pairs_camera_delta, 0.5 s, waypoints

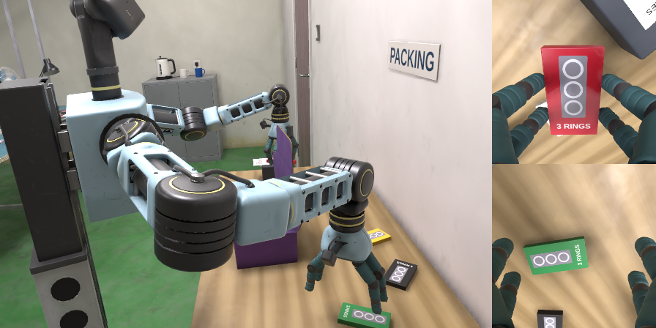R 184 232 708, 7 94 32, -83 -13 54, 109, tips 19 -63 131, 19 63 131, -19 63 131, -19 -63 131. L 124 -16 1316, 7 94 32, 73 -27 63, 48, tips 19 31 131, 19 -33 131, -19 -32 131, -19 32 131. Base. Camera 548, -7 -94 -33

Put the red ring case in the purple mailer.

R: position x=+19 y=+5 z=+8 rotation rx=+2.5 ry=+33.7 rz=+11.4 grip=-39 thumb thumb_x=+0 thumb_y=+20 thumb_z=+0 index index_x=+0 index_y=-20 index_z=+0 middle middle_x=+0 middle_y=-19 middle_z=+0 ring ring_x=+0 ring_y=+17 ring_z=+0 | L: position x=-70 y=+30 z=-54 rotation rx=+0.8 ry=+8.7 rz=+2.8 grip=-15 thumb thumb_x=+0 thumb_y=-2 thumb_z=+0 index index_x=+0 index_y=+3 index_z=+0 middle middle_x=+0 middle_y=+5 middle_z=-1 ring ring_x=+0 ring_y=-5 ring_z=+0 | base forward=+0 left=+0 turn_left=+0.0
